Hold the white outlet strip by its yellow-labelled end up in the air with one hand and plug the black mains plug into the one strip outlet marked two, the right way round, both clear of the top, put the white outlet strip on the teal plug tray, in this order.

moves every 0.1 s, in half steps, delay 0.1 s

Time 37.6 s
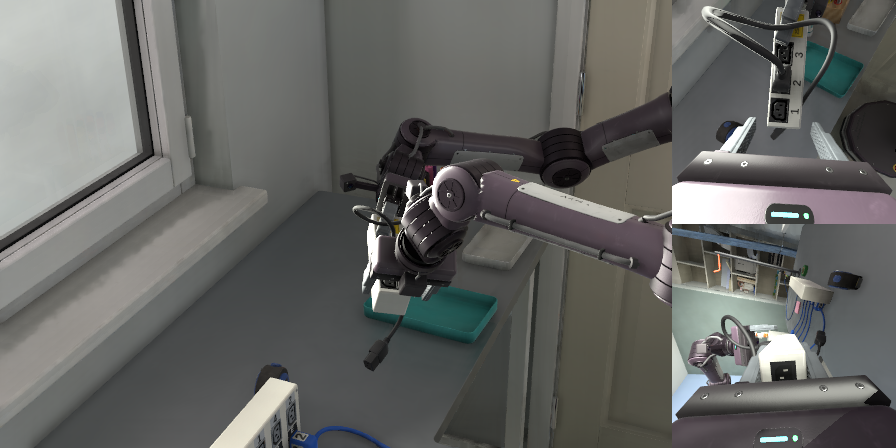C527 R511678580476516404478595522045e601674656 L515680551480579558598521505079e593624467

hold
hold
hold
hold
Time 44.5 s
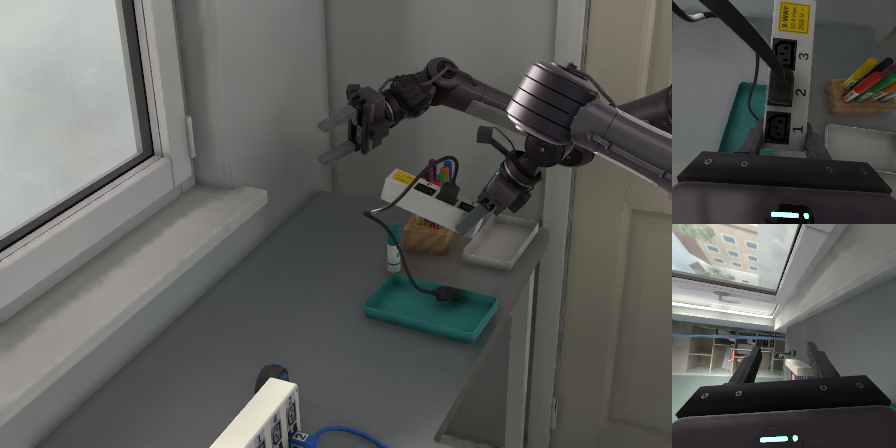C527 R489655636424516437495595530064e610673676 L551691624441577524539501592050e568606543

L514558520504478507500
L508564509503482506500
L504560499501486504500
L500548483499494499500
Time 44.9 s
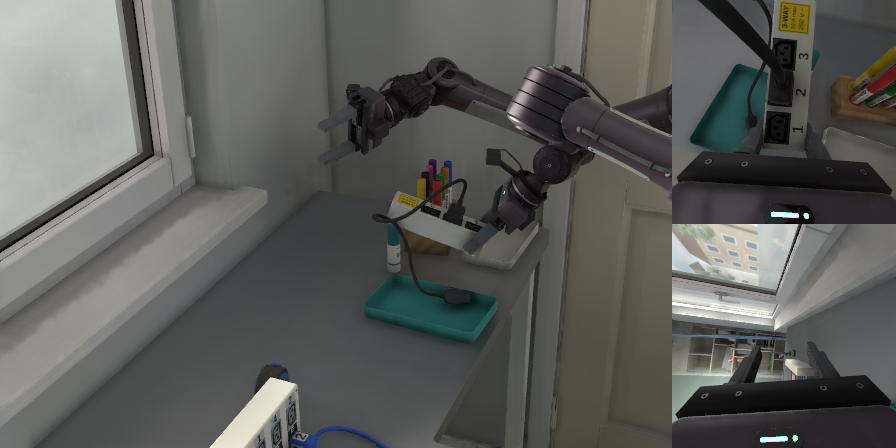C527 R488656636424516437495595530064e610673676 L554704628436575515524500597050e571613560

L496534465496504493500
L492518446494514486500
L489508435495520483500
L488502431495522480500
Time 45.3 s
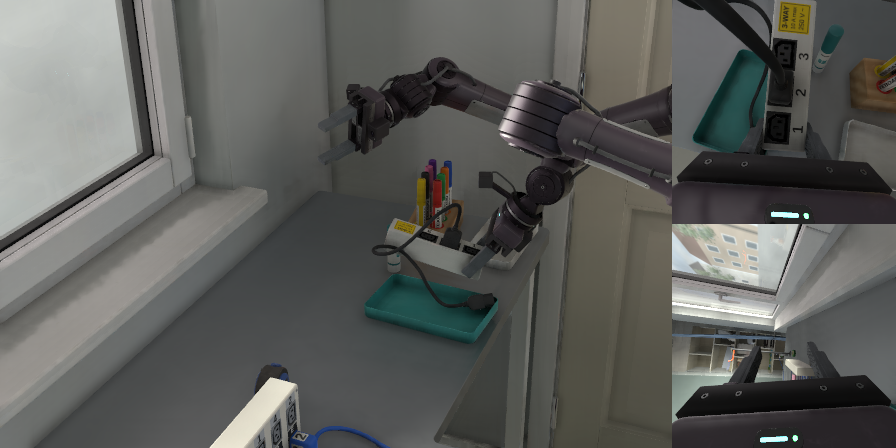C527 R488655636424516437495595530064e610673676 L552711620443581516529502596050e567616555

L489500432493524479500e483488391
L489500438493522482500
L491500445495520483500
L495498458496514487500
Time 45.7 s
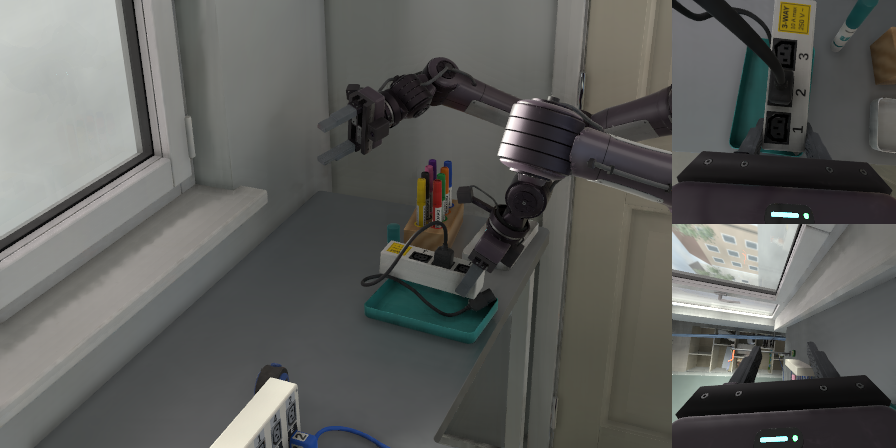C527 R488655636424516437495595530064e610673676 L549712606460589520546501589050e563614532

L497498469497510491500
hold
hold
L500496500
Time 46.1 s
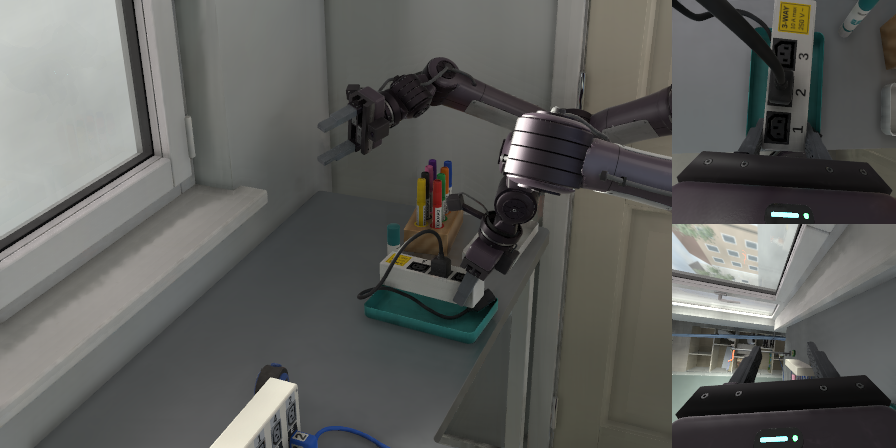C527 R488655636424516437495595530064e610673676 L549713601467592521552499586050e563614521

hold
L501496499
hold
R504498496 L503496497
hold
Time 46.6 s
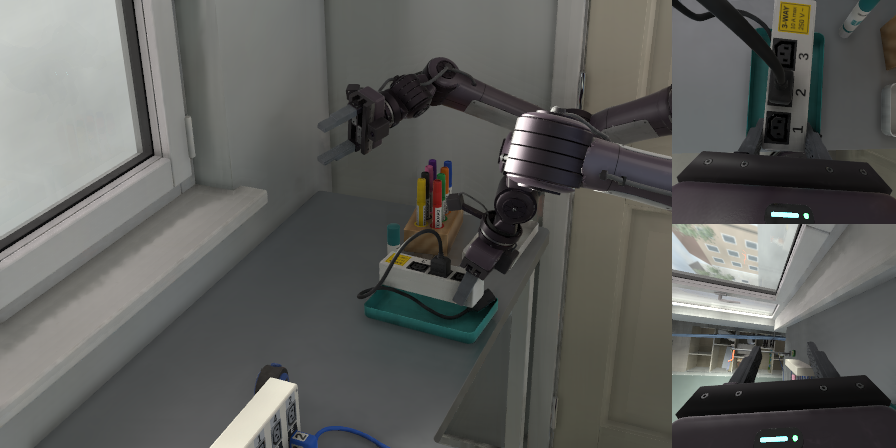C527 R488655636424516437495595530064e610673676 L549712601467592520551499586050e563614521

R503498497 L501494499
hold
hold
L496482493
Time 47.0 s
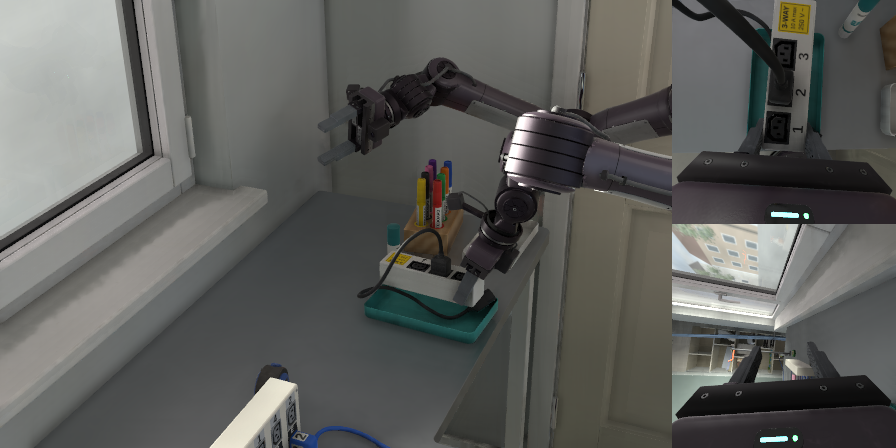C527 R488655635424516437495595530064e610673676 L549712601467592520551499586050e563614521

L490462487
L486442480
L482428476e520466463
L476422470
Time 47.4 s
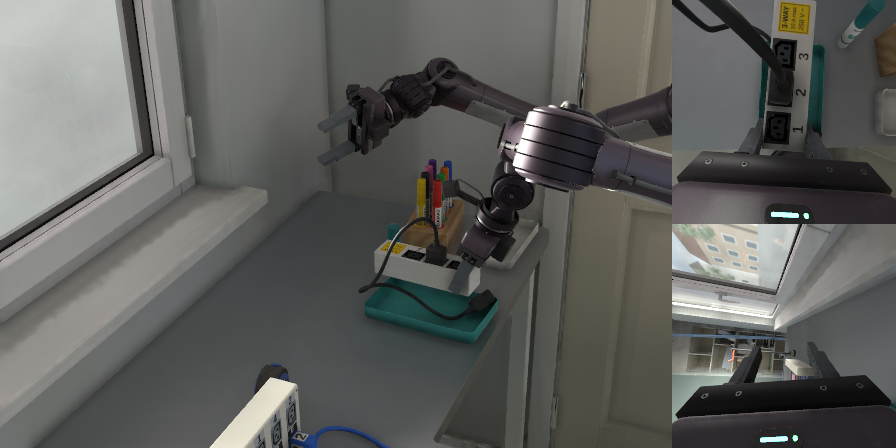C527 R488655635424516437495595530064e610673676 L546703597467592520551499586050e565611516

L472426466501498501500
L467442457
L461456454
L458470449
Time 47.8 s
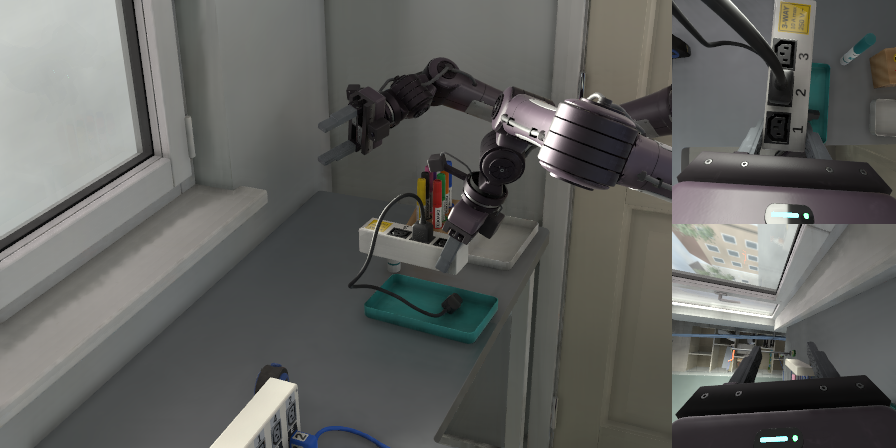C527 R489655635424516437495595530064e611673676 L539689589467592521551499586050e570605506

L457478447
L460480450
L464482454e516504470
L472486463e513502479
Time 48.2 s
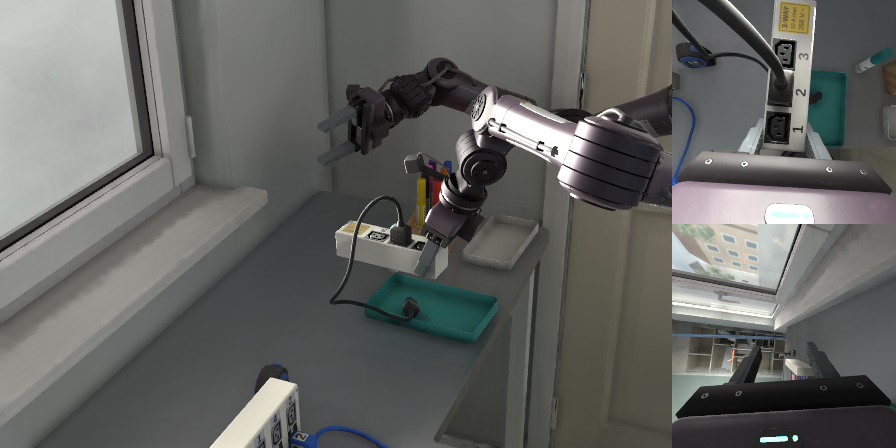C527 R488655635424516437495595530064e610673676 L529685578467592521551499586050e574607496

L480490474e506504486
L490492487501500504500e501502496
hold
hold
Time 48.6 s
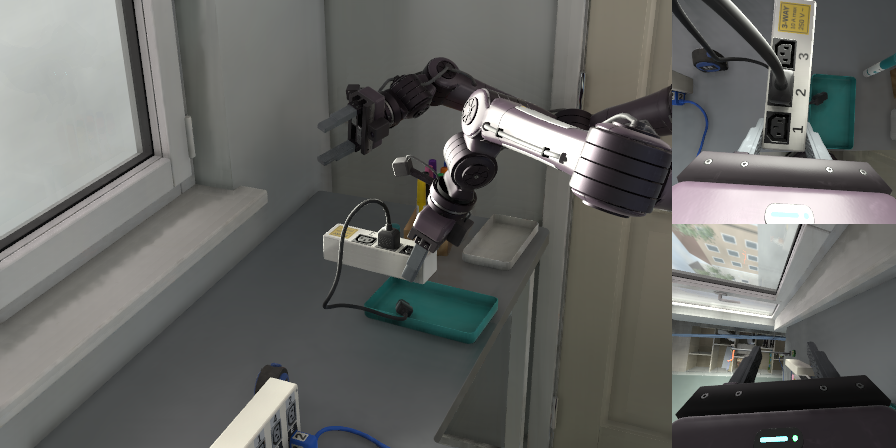C527 R488655635424516437495595530064e610673676 L525684573466592521551499586050e577607491

hold
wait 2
L503498503
hold
hold
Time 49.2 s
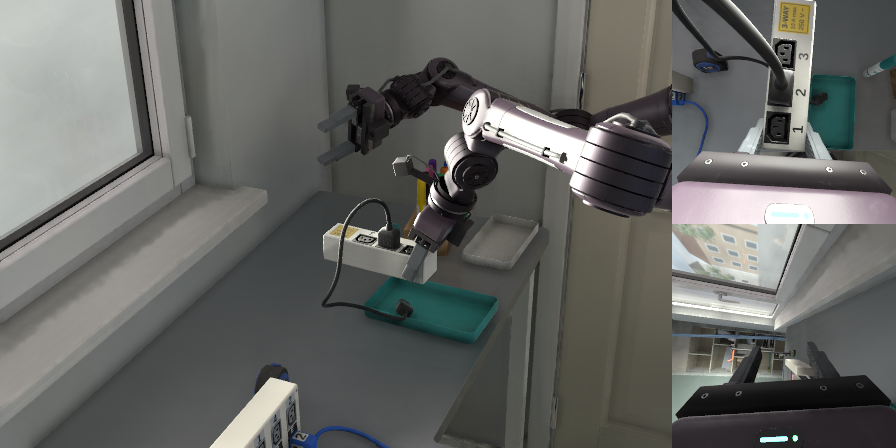C527 R488655635424516437495595530064e610673676 L525684574466592521551499586050e576607491

hold
L499486487
L495476474500500500500
L491470459
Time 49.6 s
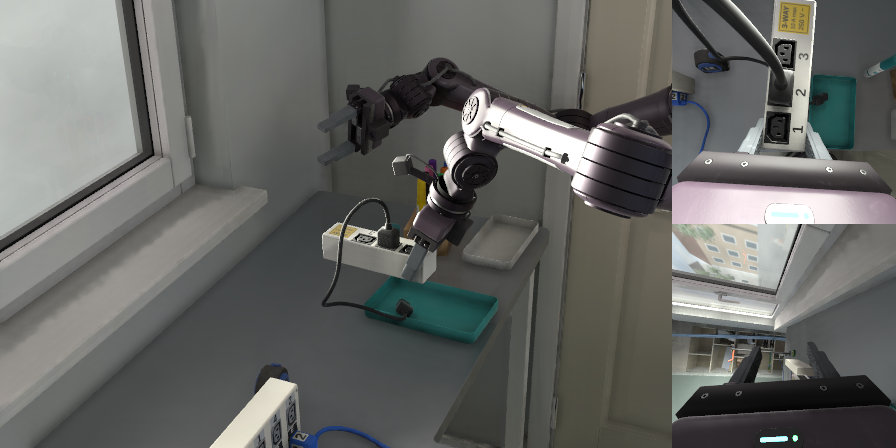C527 R488656635424516437495595530064e610673676 L524682572466592521551499586050e577607491

L488474448
L489490443
L492510446
L498534463501500501500
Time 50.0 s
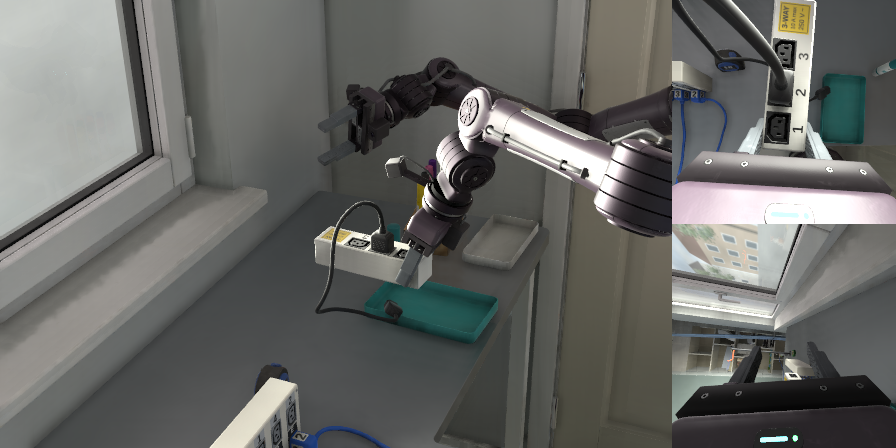C527 R489655635424516437495595530064e610673676 L522680561467592521551499586050e581609483

L504554482
L514566500e491516503
L521570516
L528566529
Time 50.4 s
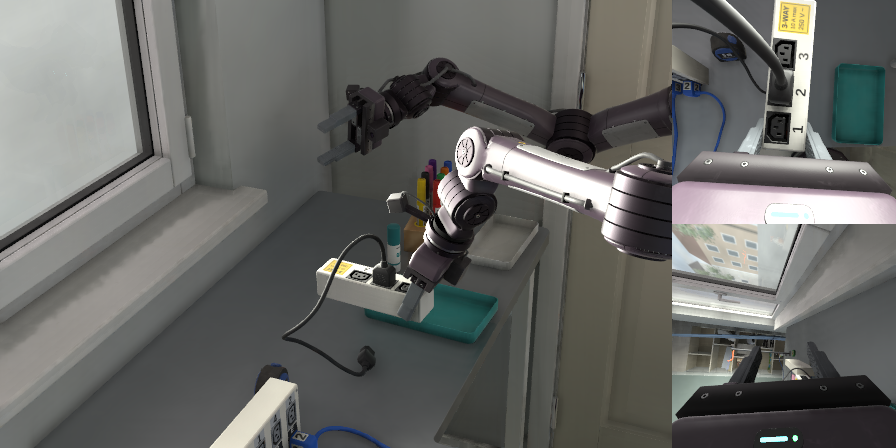C527 R488656635424516437495595530064e610673676 L523693558467592521551499586050e582614479

L534562540e469524525
L536548548e464522535
L538536556e464516541
L538522561
